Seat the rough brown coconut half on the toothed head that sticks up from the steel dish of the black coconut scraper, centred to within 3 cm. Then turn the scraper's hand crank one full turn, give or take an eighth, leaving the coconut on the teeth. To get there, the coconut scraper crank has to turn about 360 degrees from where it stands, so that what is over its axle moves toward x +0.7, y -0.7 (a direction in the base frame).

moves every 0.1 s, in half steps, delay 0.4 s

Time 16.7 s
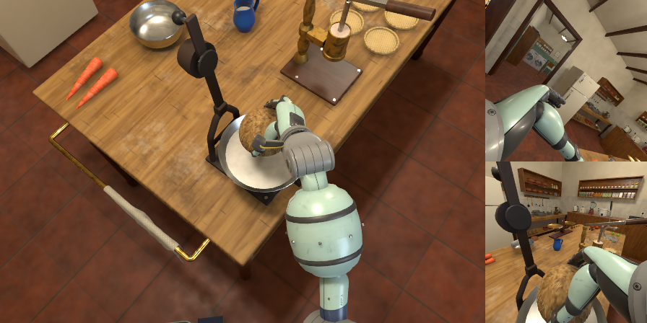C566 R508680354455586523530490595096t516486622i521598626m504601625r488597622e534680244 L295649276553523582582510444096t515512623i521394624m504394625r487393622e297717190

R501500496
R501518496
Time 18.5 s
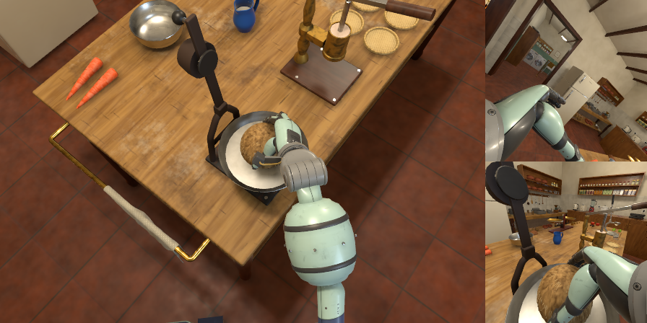C566 R508697354455586523530490595096t515485622i521598626m504602626r488597622e534686240 L295649276553523582582510444096t515512623i521394624m504394625r487393622e297717190

Rt500497498i499506497m500506498r500508500
Rt500495497i499512495m500509496r500514496
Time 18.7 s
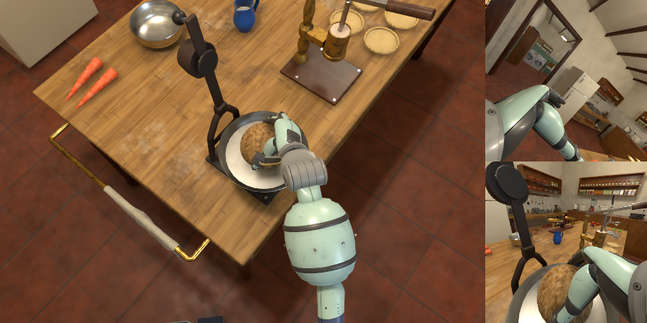C566 R508697354455586523530490595096t515483621i521601626m504604625r488598622e534686240 L295649276553523582582510444096t515512623i521394624m504394625r487393622e297717190

Rt500494496i499512493m500510494r500514494
Rt500497497i500514491m501506496
Rt502499499i501506495
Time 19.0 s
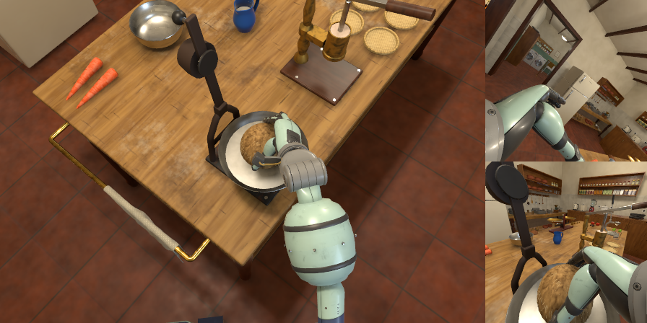C566 R507697354455586523530490595096t515483621i521602625m503605625r488600622e534686240 L295649276553523582582510444096t515512623i521394624m504394625r487393622e297717190

Ri501502499
Rt500500501
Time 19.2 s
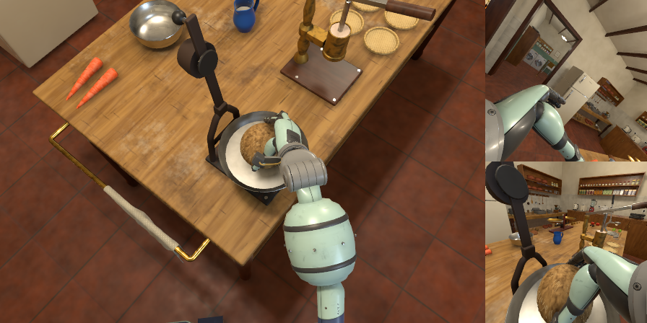C566 R508697354455586523530490595096t515479619i520608623m503611622r488610620e534686240 L295649276553523582582510444096t515512623i521394624m504394625r487393622e297717190

Rt501500500
Rt499501500
